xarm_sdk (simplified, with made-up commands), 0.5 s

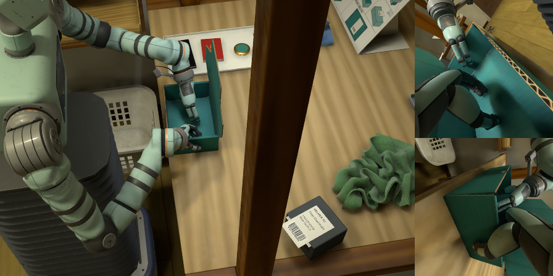R 422 -22 835, 60 -4 -80, 10 100 2, 18, tips 13 27 103, 18 59 105, 4 57 105. L 425 119 815, 18 0 -98, -10 99 -2, 45, tips 10 -10 104, 17 -67 105, 4 -69 105. Base. Camera 309 -953 2082, 9 60 -79, 99 -17 -1
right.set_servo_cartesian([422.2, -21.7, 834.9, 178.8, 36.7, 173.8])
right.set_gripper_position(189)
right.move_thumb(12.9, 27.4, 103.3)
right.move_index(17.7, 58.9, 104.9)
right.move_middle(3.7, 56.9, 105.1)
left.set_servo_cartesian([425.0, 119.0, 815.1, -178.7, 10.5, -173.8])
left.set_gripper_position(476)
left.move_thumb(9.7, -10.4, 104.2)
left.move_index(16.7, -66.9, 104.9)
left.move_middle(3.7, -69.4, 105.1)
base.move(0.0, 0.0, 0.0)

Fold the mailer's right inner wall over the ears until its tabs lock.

right.set_servo_cartesian([425.2, -23.2, 824.8, 179.0, 36.9, 173.3])
right.set_gripper_position(25)
right.move_thumb(13.7, 36.7, 100.1)
right.move_index(17.0, 51.5, 102.7)
right.move_middle(3.7, 49.9, 103.1)
left.set_servo_cartesian([425.0, 119.9, 806.3, -178.3, 10.1, -173.9])
left.set_gripper_position(489)
left.move_thumb(12.8, -10.1, 104.7)
left.move_index(18.1, -69.1, 105.8)
left.move_middle(3.7, -68.9, 105.2)
base.move(-0.1, 0.0, 0.0)
